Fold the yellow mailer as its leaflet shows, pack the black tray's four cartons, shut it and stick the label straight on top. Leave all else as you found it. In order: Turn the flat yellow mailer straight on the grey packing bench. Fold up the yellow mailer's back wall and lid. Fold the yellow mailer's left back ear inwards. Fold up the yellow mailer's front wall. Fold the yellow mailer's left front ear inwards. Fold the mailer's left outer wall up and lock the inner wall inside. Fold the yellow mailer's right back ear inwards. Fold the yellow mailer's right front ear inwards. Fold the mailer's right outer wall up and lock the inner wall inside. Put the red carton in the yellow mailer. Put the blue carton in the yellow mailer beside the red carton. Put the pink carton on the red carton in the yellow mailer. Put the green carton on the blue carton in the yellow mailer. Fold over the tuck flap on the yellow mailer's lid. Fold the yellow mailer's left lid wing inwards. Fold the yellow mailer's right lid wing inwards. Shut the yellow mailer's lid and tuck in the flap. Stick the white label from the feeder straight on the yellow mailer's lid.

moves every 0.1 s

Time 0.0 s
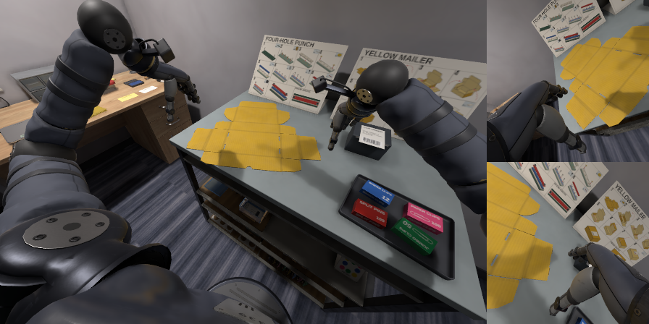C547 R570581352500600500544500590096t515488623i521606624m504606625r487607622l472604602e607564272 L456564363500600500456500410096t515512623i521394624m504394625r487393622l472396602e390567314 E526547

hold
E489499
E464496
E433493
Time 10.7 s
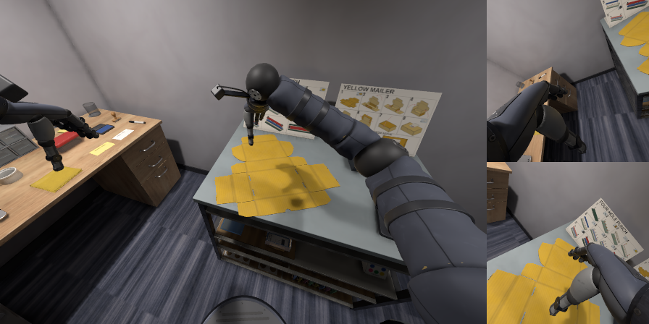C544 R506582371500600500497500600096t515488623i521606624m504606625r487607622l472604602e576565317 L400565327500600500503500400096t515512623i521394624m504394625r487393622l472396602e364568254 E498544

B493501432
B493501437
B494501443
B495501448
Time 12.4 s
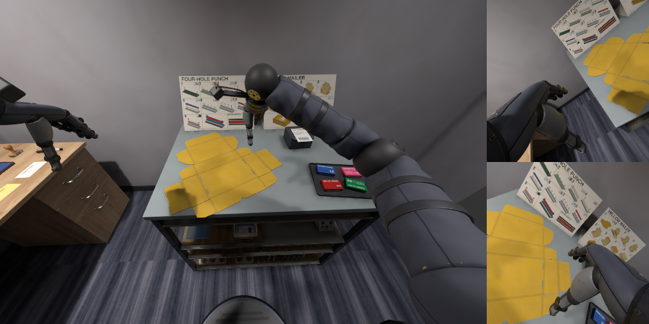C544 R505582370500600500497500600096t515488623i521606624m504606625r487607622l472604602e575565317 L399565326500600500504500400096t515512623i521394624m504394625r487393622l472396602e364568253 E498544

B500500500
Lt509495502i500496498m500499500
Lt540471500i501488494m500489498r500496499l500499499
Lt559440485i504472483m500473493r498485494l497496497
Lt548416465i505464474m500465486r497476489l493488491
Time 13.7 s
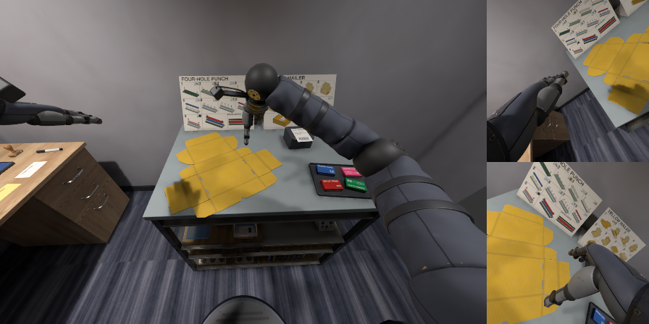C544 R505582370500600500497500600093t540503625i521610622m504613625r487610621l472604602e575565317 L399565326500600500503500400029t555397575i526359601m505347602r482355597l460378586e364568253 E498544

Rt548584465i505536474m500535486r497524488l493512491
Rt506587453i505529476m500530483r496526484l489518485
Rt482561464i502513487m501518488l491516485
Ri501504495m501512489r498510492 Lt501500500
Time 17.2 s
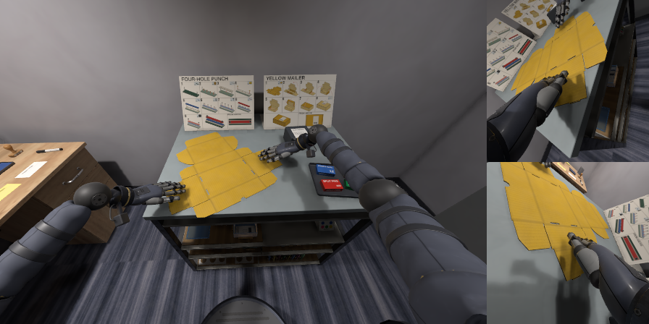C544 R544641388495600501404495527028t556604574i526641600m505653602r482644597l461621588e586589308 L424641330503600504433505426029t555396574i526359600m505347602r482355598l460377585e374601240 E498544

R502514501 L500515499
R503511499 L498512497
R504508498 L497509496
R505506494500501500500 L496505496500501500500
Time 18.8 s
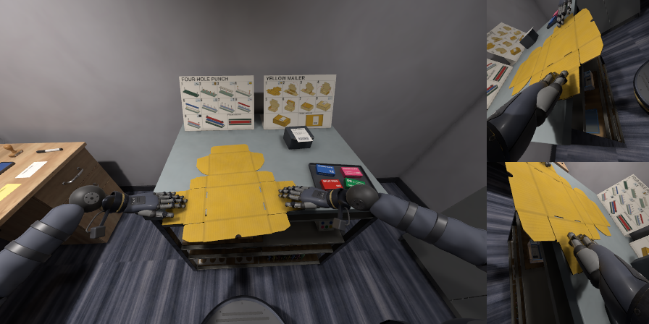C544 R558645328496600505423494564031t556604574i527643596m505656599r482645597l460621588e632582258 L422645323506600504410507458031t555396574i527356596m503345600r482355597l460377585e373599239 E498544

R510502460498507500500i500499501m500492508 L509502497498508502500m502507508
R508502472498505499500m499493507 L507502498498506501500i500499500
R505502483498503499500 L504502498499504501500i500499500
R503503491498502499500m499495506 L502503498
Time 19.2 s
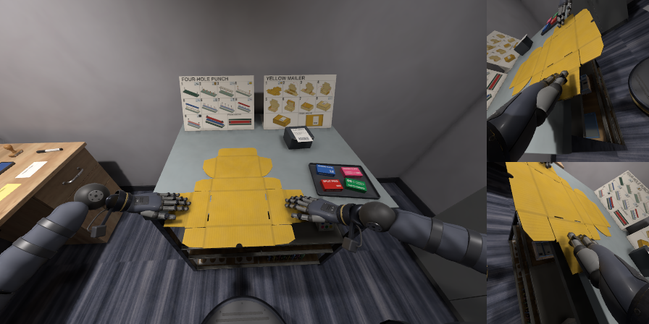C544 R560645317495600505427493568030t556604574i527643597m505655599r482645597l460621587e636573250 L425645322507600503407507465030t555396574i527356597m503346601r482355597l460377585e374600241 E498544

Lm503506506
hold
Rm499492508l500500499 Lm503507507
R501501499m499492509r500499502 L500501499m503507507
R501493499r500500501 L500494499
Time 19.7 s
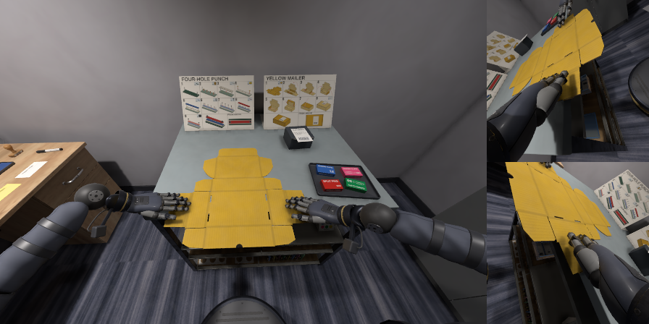C544 R560645317495600504428494569030t556604574i527643596m504654600r482645598l461620589e637572249 L425645322507600503407507465030t555396574i527356597m504347602r482355597l460377585e374600241 E498544

R501486499499500499500l499503496 L499487499m503507507
R497483500500499499500m499492508 L497481502499500501500m502506506
R491485501502497498500m500501499 L494480506500498500500m499498499
R477490502505492497500m501505495 L486484515501495497500m498495495
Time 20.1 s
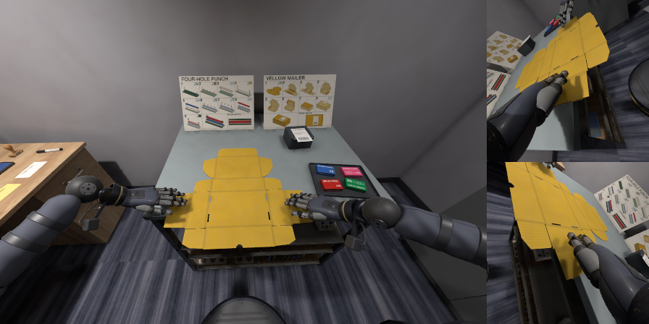C544 R558639317498600506425494566026t556604574i527643596m504648607r482645598l460621588e637570249 L423637324506600503407507463028t555396574i527356597m506351607r482355597l460377585e372598242 E498544

R464494503509487496500m501506494 L478489525503492494500m498494494
R455496505511484494500m500504496 L475495535504490492500
R451497506512483494500m500502498l500502497 L478500541504491492500
R448498507513482494500 L487503545504495493500
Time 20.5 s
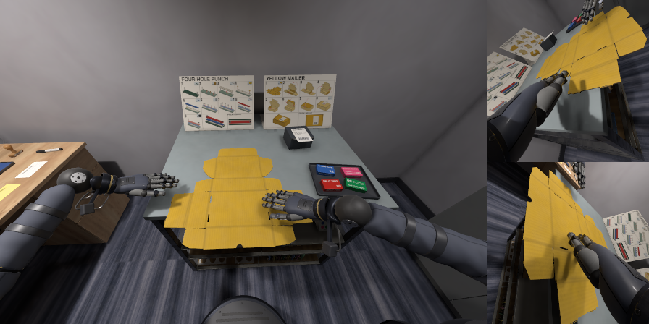C544 R541637319502598520413492548029t556604574i527643596m504653602r482645598l460621588e630587259 L414635337516598509414518453030t555396574i527356597m505347602r482355597l460377585e375601247 E498544

R449498508513482494500 L496506548504498494500
R455498507511485495500 L502508550504499494500
R463499505508488496500 L505509549503499495500
R478506503505492498500 L506507538503500496500
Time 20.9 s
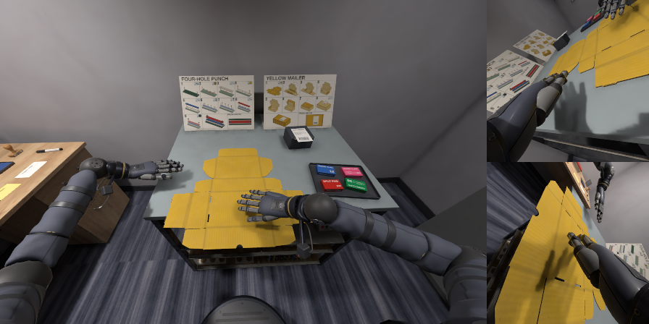C544 R520636323503593537403494524029t556604574i527643596m504654602r482645598l461620588e617601271 L415639361526596514417529452030t555396574i527356597m505347602r482355597l460377585e385606265 E498544

R492514501503497500500 L505504524
R499516499505499501500 L503502510
R500513499509500501500
R500510500518500500500
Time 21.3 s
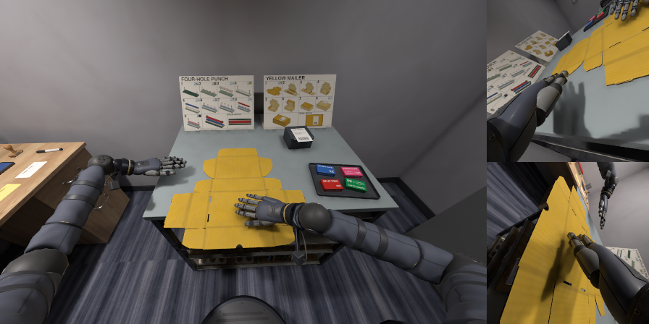C544 R519642324502588547403491522029t556604574i527643596m504654602r482645598l461620588e615605269 L416639365526595515417530453030t555396574i527356597m505347602r482355597l460377585e389606272 E498544

R500509500526500501500
R500507499525500501500 L500500500
R501505499520500500500t499500501e498513473
R500503501511500500500
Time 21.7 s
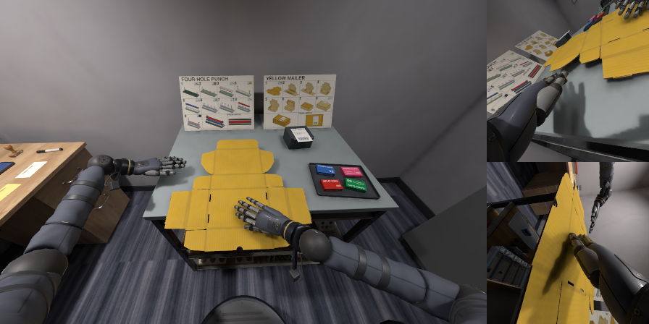C544 R519644325501569573403483518028t553605574i527643596m504654602r482645598l461621588e615611256 L416639365526595515417530453030t555396574i527356597m505347602r482355597l460377585e389606272 E498544

R500502501504500500500 L500500500500500499500
Rt502499500
hold
R501500501
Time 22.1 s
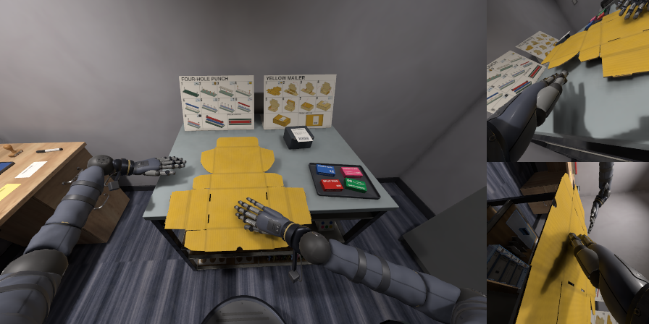C544 R519644325501568574403482517029t554604574i527643596m504654602r482645598l461621588e615612255 L416639365527595515418531453030t555396574i527356597m505347602r482355597l460377585e389606272 E498544

Rt503499501
L500501501
hold
L500501500
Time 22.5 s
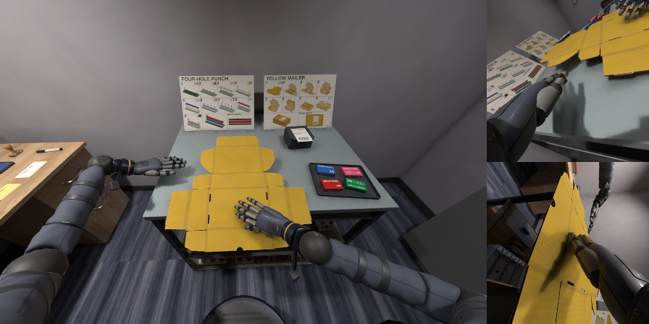C544 R519644325501568574403483517029t555604574i527643596m504654602r482645598l461621588e615612255 L416640365527595515418531453030t555396574i527356597m505347602r482355597l460377585e389606272 E498544

hold
hold
Rt502498501
R500501500
R500503500
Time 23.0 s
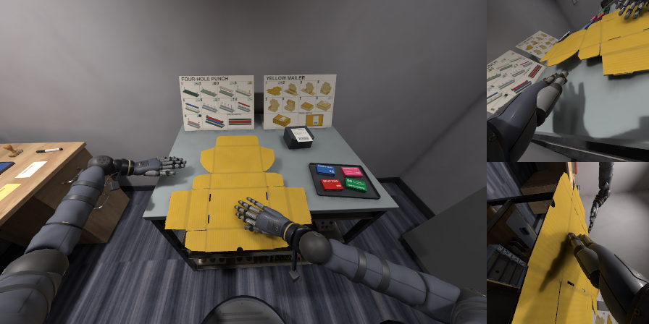C544 R519644325501568573403483517029t555604574i527643596m504654602r482645598l461621588e615612255 L416640365527595515418531453030t555396574i527356597m505347602r482355597l460377585e389606272 E498544

Rt501499501
Rt504498501
Rt505498500i500501500
R500501500t504499500
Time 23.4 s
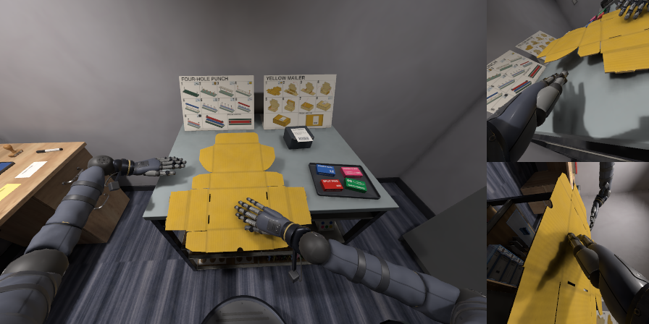C544 R519645325501568573403483517031t557603575i527644596m504654602r482645598l461621588e615612254 L416640365527595515418531453030t555396574i527356597m505347602r482355597l460377585e389606272 E498544

Rt504499500i500500501
Rt502499500
Rt500499500i500500499
Rt499500500i500500499 L503502503501500499500
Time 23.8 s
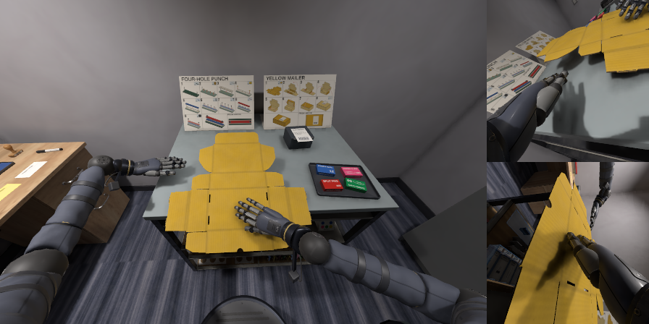C544 R519645325501568573403483517031t557603574i527644596m504654602r482645598l461621588e615612254 L416640365527595516418531453030t555396574i527356597m505347602r482355597l460377585e389606272 E498544

Rt501500500 L509506509502500498500
Rt501500500i500499501 L518510516502500496500
Rt501500500 L528514522503500494500
Rt499500500 L537513522503500494500
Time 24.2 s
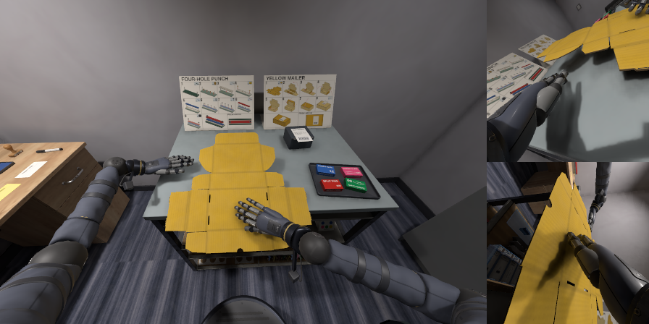C544 R519645325501568573403483517030t557603574i527644596m504654602r482645598l461621588e615612254 L425645373534592519420539454030t555396574i527356597m505347602r482355597l460377585e396608277 E498544

Ri500499501 L543508518502501497500
Ri500499502 L544502514502502499500
L545500512501503500500
Rt501500500 L545500512500504500500
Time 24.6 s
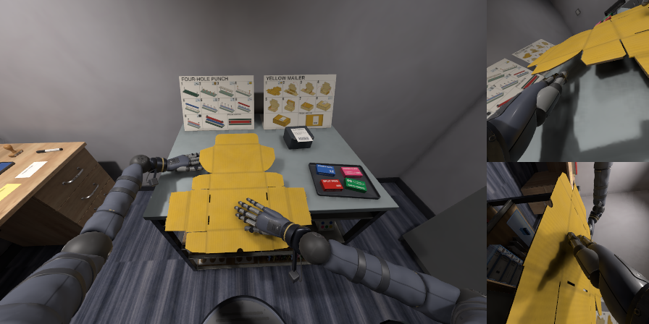C544 R519645325501568574403483517030t557603574i527644597m504654602r482645598l461621588e615612255 L445646379536591519419541458030t555396574i527356597m505347602r482355597l460377585e406611283 E498544

Rt501499500 L545500511500505500500
R500500501497500499500t499500501i500500499 L539501508500505500500
R500499499491500499500t498500501 L528500504500503500500
R501497498486500500500i500499500 L515499502500502500500
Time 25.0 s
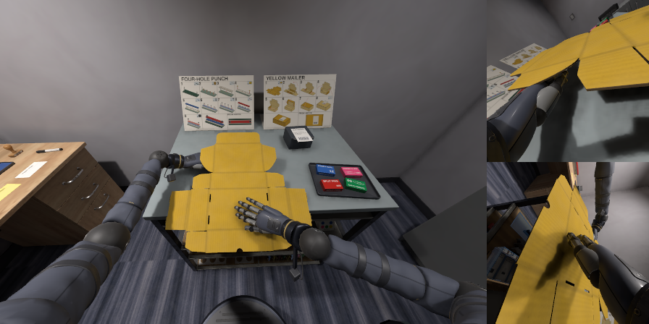C544 R519645325501572569403484518030t556603575i527644596m504654602r482645598l461621587e616610257 L459646382537591517417540462030t555396574i527356597m505347602r482355597l460377585e414610289 E498544

R500497497483500501500t499501500i500499501
R500497496481501502500i500500501l500500499 L501500500
R501498495480502502500
R501498496481503502500
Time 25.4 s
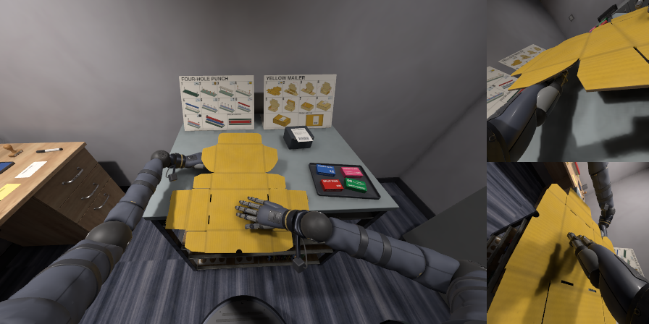C544 R520644322500590545404488524029t555604575i527644597m504654602r482645598l461620589e617605266 L460646382537591516416541463030t555396574i527356597m505347602r482355597l460377585e415610290 E498544

R501499496481504503500t501500500l499503496
R500500495482506503500
R500501494483508504500t501500500
R499503493484510504500t499500500
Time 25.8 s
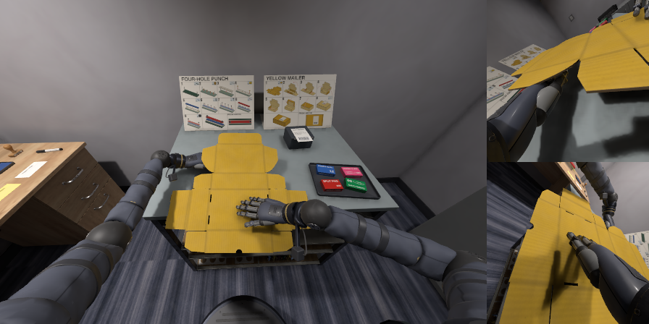C544 R519645319498598520407490536031t557604574i527643597m505655600r482645597l460621588e616603270 L460646382537591516416541463030t555396574i527356597m505347602r482355597l460377585e415610290 E498544

R499506492486512504500t499500500m499498502r500501499
R499508491488514503500t499500500r500501499 L504496500501501498500
R499509492490514502500m498496505 L512489499502502495500
R500509495493511501500m497496506 L518480494502505495500
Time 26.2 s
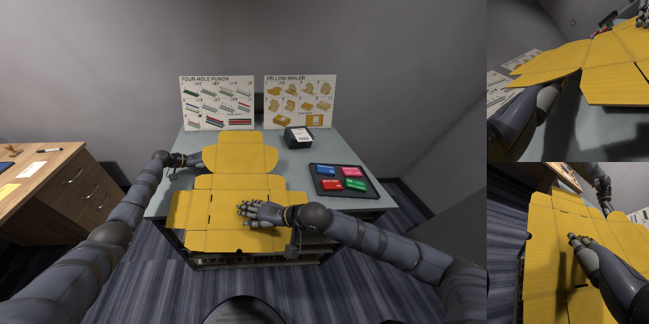C544 R518646315493600507416490553032t555604574i527643597m508658596r483650591l460621588e615606268 L464643381542589517418545466030t555396574i527356597m505347602r482355597l460377585e416610290 E498544

Rm496493509r499496504 L519471485501510499500
Rm495492509r498495506 L516470476499514503500e489494500
Rm494491511r497494508 L513476468498515505500
Rm493491510r497493507l499501498 L510487463500514506500t501500500
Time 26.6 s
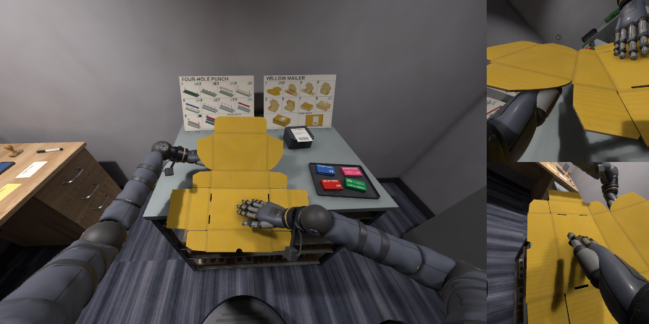C544 R517645314491599508416488554031t555604574i527643597m508657597r484651590l461622586e616606267 L469632372541591509412542480029t554396575i527356597m505347602r482355597l460377585e413609290 E498544

R504510502495503496500r496493508l499501497 L507498462503513506500
R504510503m492491510r496491510l499501497 L504509466507511506500
Rm491490510r496488513l498501497 L503518472512508505500
Rm491490510r495488512l499501496 L503523478515505505500
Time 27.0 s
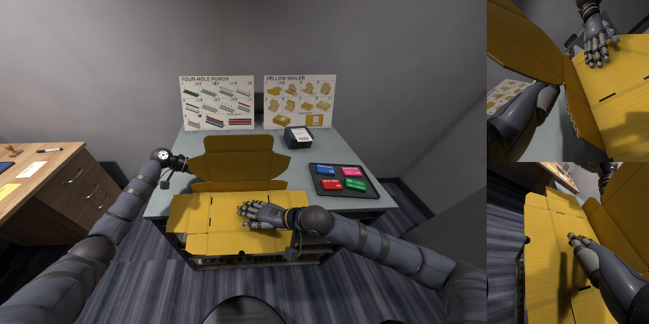C544 R517646314491599508417488554030t555604574i527643597m508654600r482644597l460622587e616607266 L472635356535593515406535500027t549394574i527356597m505347602r482355597l460377585e407614282 E498544

Rm490490510r497492509l500500499 L502520486516503503500t509503500
Rr498495505l500501499 L501512493512502502500t510503499
Rm490490510r499496505 L499507498506501501500t511504500
Rm491490510r499496504 L497503503500500500500t511505500
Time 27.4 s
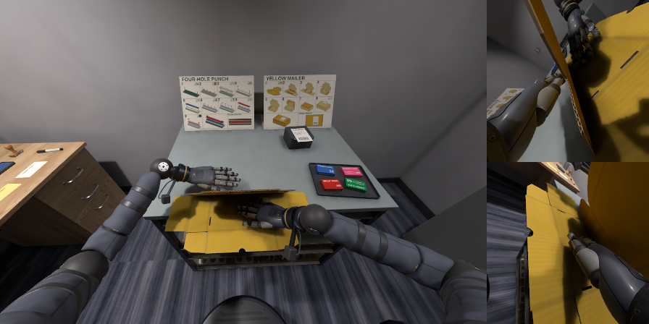C544 R517646314491599507417489554030t555604574i527643597m505654601r481642600l460624585e615607267 L472639353533591526406533506028t553395574i527356597m505347602r482355597l460377585e405618275 E498544

Rm491490510r500497504 L494499508496500500500t511505501
Rr500496504l500501499 L489496513493499500500
Rr501497503 L482495517490499500500
Rr501498502 L474498519489498499500t504502500
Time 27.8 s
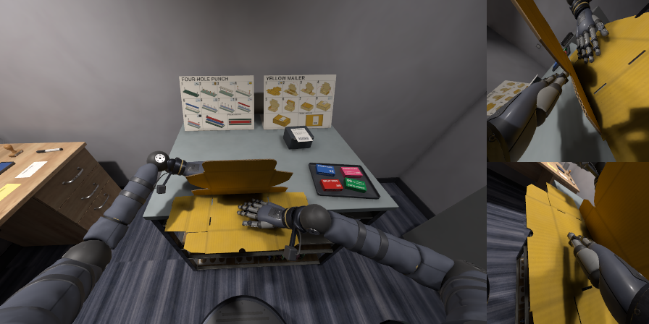C544 R517646314491599507417489554029t555604574i527643597m504653602r481642600l460624584e615607267 L466637358533593515406534500032t560398574i527356597m505347602r482355597l460377585e406614280 E498544

L468502518491497499500t502501500
Rr501499501 L464505516494496500500
Rr501499501 L461506514495496500500t502501500
R503504501 L460507512496494500500
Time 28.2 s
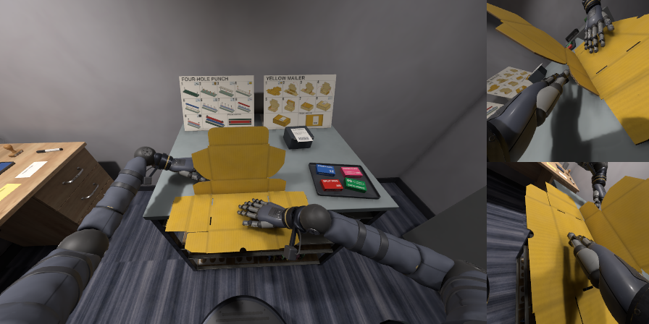C544 R518646314491599507417489555030t555604574i527643597m503654601r481643599l460624584e615607267 L452639364534594508406534492032t561398574i527356597m505347602r482355597l460377585e404609285 E498544

R503498501r502500501 L461508510496491500500t501500500
R502486500r502500500 L466509507497491500500t497499500
R500471499497502496500r501501498 L474507504498492500500t495498500
R497459497496504495500m501498502r500502498 L484504502499495500500t494497500
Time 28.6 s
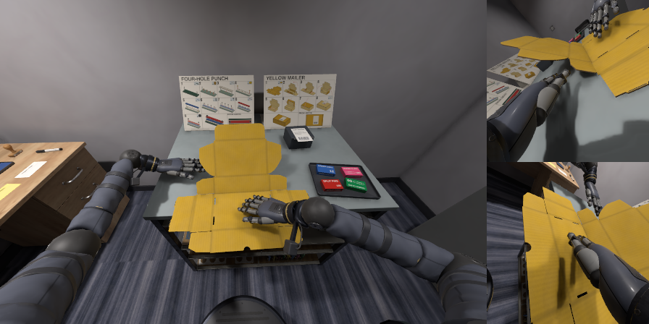C544 R518637314495600504418494557025t555604574i527643597m496644611r483643599l460624584e615605270 L436643366533594508409534478031t559398574i527356597m505347602r482355597l460377585e400607283 E498544

R493455494496506494500m506507494r500502498 Lt498499500
R492461493496506495500m507509492r500501499 Lt499499500
R494471495496506496500m506507493 L500500500
R496483497497504497500 Lt498499500
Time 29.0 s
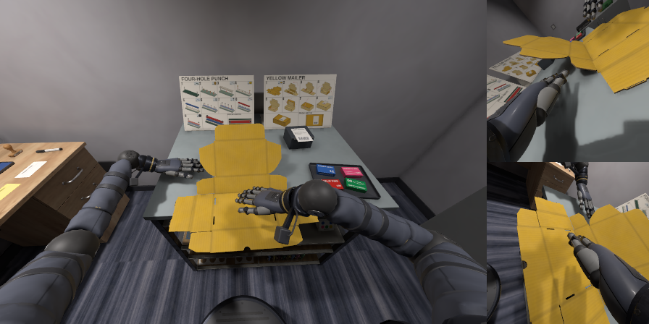C544 R515622311502600498423502564029t555604574i527643597m504653603r483645598l460624584e607604282 L436643366533594508409534478030t557397574i527356597m505347602r482355597l460377585e400607283 E498544

R498493498499501498500 Lt501500500
Lt499500500
Lt501500500
Lt499500500
Rt504498500
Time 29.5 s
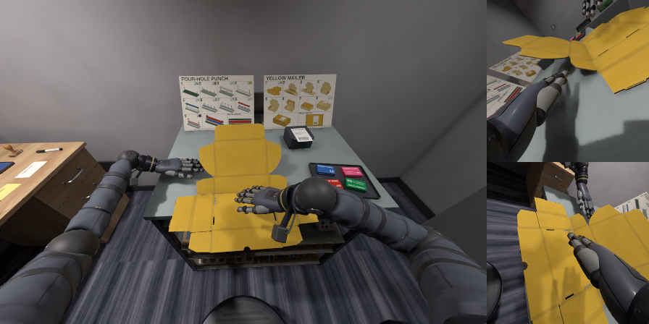C544 R515621311503600498423504564029t555604574i527643597m504654602r483645598l460624584e605604284 L435643366533594508409534478030t557397574i527356597m505347602r482355597l460377585e400607283 E498544

Rt524479509i498496503m500497502r500499501
Rt530447525i496493506m500493504r502496503l502500500
Rt509414538i495489508m500482506r503494504l505500500
Rt466398532i496490506m500482503r504489505l508501500
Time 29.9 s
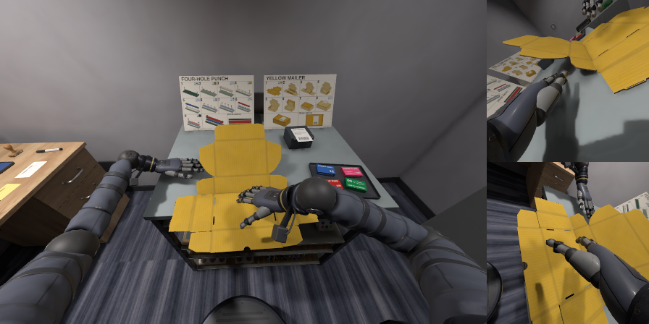C544 R515621311503600498423504564068t584557599i523636603m504644607r484641601l462624584e605604284 L435643366533594508409534478030t556396574i527356597m505347602r482355597l460377585e400607283 E498544

Rt435409510m499489501r503493502l507501499
Rt443444494m499494499
Rt467472488r501497501
Rt490490493m500498500
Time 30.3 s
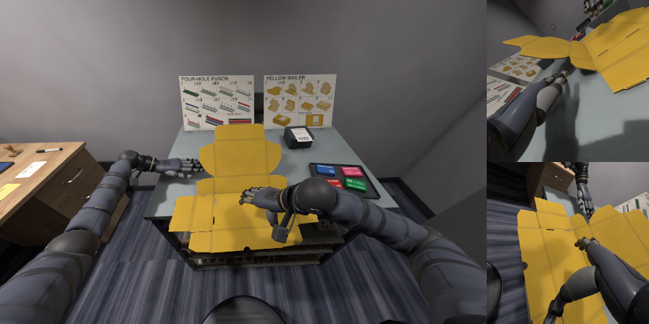C544 R515621311503600498423504564096t522470611i521629607m504631608r487633603l468624584e606604284 L436643366533594508409534478030t556396574i527356597m505347602r482355597l460377585e400607283 E498544

Rt501496496
Rt497499498
R499501500500504500500t498501500i500499501m500499501r500499501l500501499
R496502501499510499500
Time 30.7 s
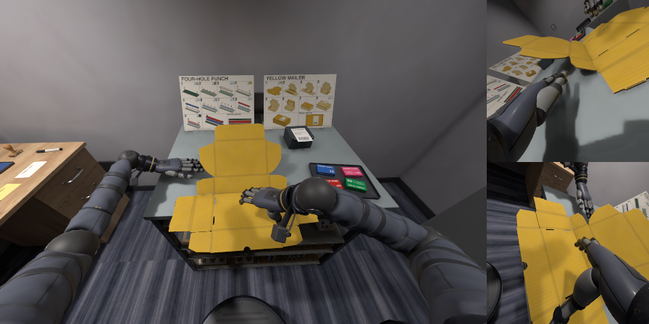C544 R515621311503600498425504566096t515464607i521629607m504630608r488631605l470624585e605604284 L435643366533594508409534478030t556396574i527356597m505347602r482355597l460377585e400607283 E498544

R492504502497517498500
R488505504496523497500
R486509505494525496500
R486513506491524494500e464508517
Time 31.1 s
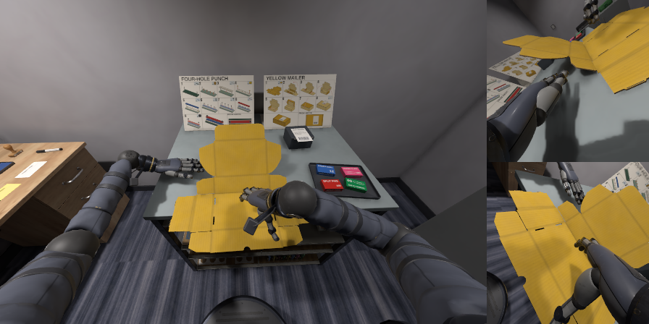C544 R511624312505599490449511585096t515465607i521628608m504629609r488630605l469624584e593609289 L436643366533594508409534478030t556396574i527356597m505347602r482355597l460377585e400607283 E498544

R490516506488517493500e473497518
R495517506486508493500e486490517
R498515504486502494500e493488514
R499510502489500496500e496490510
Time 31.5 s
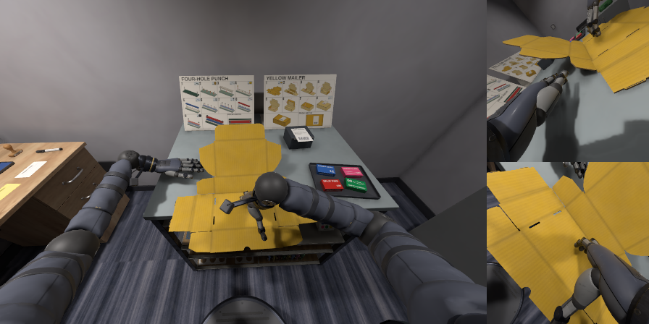C544 R508631313512594470465533588096t515465607i521628608m504629609r488630605l469624584e585607296 L436643366533594508409534478030t556396574i527356597m505347602r482355597l460377585e400607283 E498544

R499507499493500497500e499493506
R500508495e503496502
R500508495e505496501
R501507498e505495502
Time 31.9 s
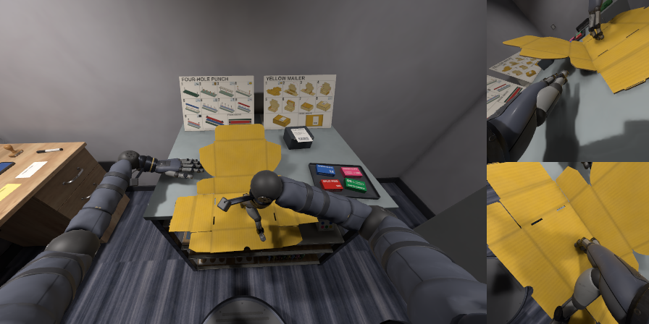C544 R508633313514593466467537587096t515465607i521628608m502631607r488630605l469624584e586604299 L435643367533594508409534478030t556396574i527356597m505347602r482355597l460377585e400607283 E498544

R499506503m502498503e501496503
R497506506m502498503
R495505507m502500503
R494506506
